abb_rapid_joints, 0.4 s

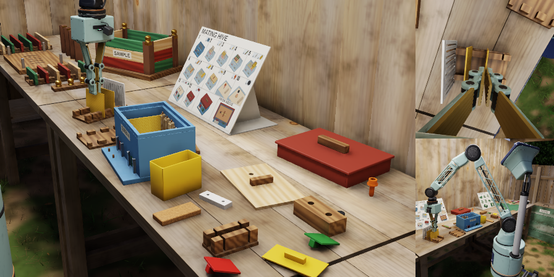R joints -2 27 112 2 43 110, 691 29 102, -5 2 -100, -94 33 5, 2. Torso joints 46. Base. Camera -807 -1092 634, 84 39 -37, 42 -91 0
MoveAbsJ [-2.0,27.5,112.2,1.5,43.1,109.9], vmax, fine, tool0;
g_MoveTo 1.6;
Set_torso [45.8];
Set_base [0.0,0.0,0.0];

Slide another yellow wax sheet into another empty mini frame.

MoveAbsJ [-1.1,24.1,111.0,1.3,47.8,107.4], vmax, fine, tool0;
g_MoveTo 0.0;
Set_base [0.0,0.1,0.0];
